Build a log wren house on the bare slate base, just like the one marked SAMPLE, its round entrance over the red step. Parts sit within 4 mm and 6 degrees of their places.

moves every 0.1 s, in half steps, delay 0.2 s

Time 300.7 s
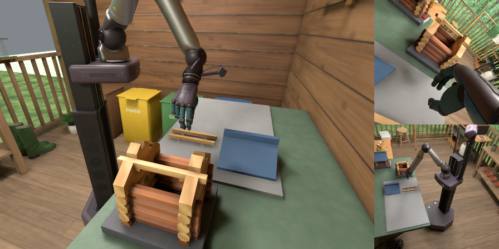C526 R506576410500600499468499405026t515526624i524567625m506567625r490540566l479540560e469447447

R522554608501498499500
R519554599
R515548580
R511540557
R506524532
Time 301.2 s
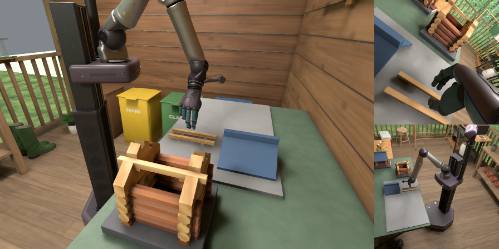C526 R510588431500600499468499405026t515526624i524567625m506567625r490540566l479540560e481455454

hold
hold
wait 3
R497500497
hold
hold
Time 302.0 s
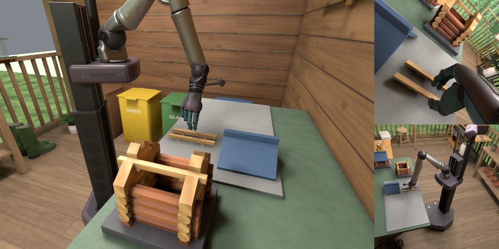C526 R511590434500600500468500405026t515526624i524567625m506567625r490540566l479540560e484457456

hold
R497516500
R497534500
R500544500
R500538500
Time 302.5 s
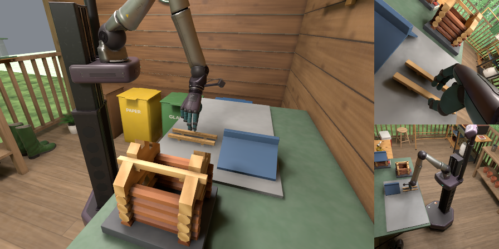C526 R511593434500600500468500405026t515526624i524567625m506567625r490540566l479540560e485460455

R500524500
R497510500
R497502500
hold
hold
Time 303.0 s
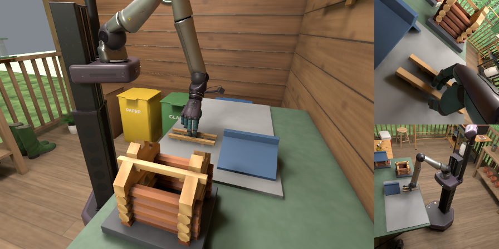C526 R511598434500600500468500405026t515526624i524567625m506567625r490540566l479540560e488464455

Rt500505500i500495500m500495500
hold
Rt500505500i500495500m500495500
Rt500504500i500495500m500495500
Rt500504500i500495500m500495500
Rt500504500i500495500m500495500
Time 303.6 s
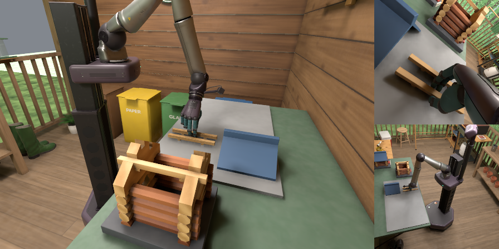C526 R511598434500600500468500405014t515532624i524561626m506561626r490540566l479540560e488464455

Rt500501499i500499499m500499499
Rt501508498i499497499m500497498r500500499l500500499
Rt502515495i499494498m500494497r500500497l500500497
Rt502518494i498492497m500492496
R499496499r500500497l501500497
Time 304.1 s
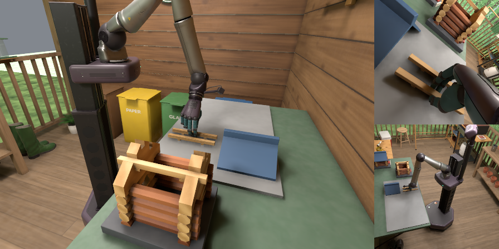C526 R511598434500600500468500405010t515534624i524559626m506559625r490540564l479540558e488464455

R497480492i498490496m499491496r500500497
R495462482i499491497l501501498
R489438458r500500497l500500498
R485424433
R480418411r500500497l500500498
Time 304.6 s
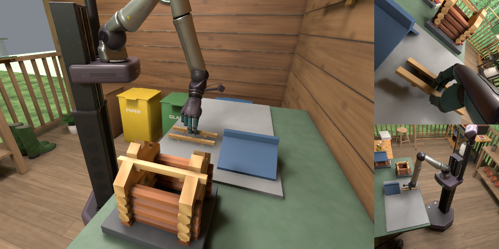C526 R510593431500600500468500405009t515534624i524558625m506558625r490540560l479540555e485459454

R477420399501500501500
R477424394
R476426391r499501499l500501499
R476430388
R475432387
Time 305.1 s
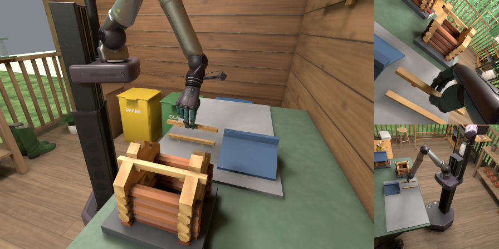C526 R505574407500600500468500405009t515534624i524558625m506558625r490541557l479541552e469448447

R475436384r500501499l500501499
R475438384499500499500
R475440384
R474442381t501517494m500492497r500502499
R473446380
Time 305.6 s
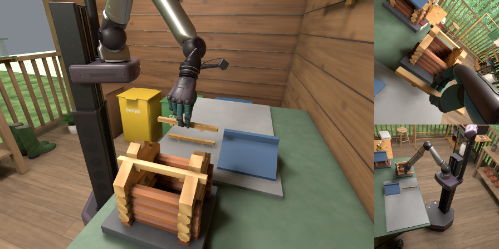C526 R501562383500600500468500405009t515534624i524558625m506558625r490542556l478542551e457444441

R473452380
R474458381
R475468387
R479488409
R485506436
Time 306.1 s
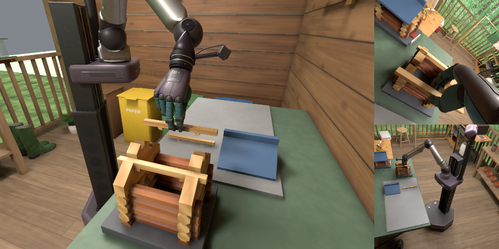C526 R495552354500600500468500405009t515535624i524558625m506559626r490543556l478542551e450447432

R492510466
R495506488
hold
hold
hold
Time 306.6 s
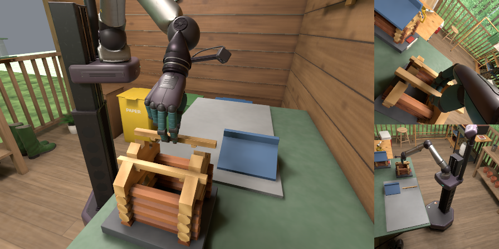C526 R494553348500600500468500405009t515535624i524558625m506559626r490543556l478542551e449451427

hold
hold
hold
R499498504
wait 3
R497504503497500503500
